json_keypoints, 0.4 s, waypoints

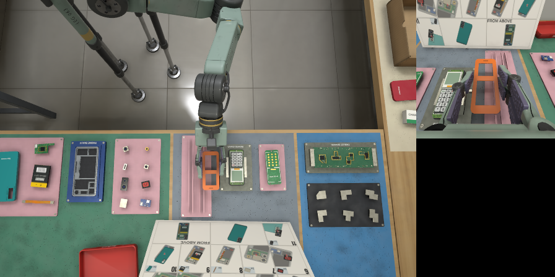R 819 -50 69, 66 -46 -59, -57 -82 0, 49. Base. Camera 820 -65 775, -11 9 -99, 58 82 0
{"arm": {"points": [739.0, 5.0, 140.0, 838.2, -21.6, 68.9, 798.8, -78.3, 68.7]}, "base": [0.0, 0.0, 0.000]}

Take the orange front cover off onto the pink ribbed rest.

{"arm": {"points": [715.7, -38.5, 114.5, 812.6, -68.4, 43.3, 777.1, -119.2, 43.2]}}
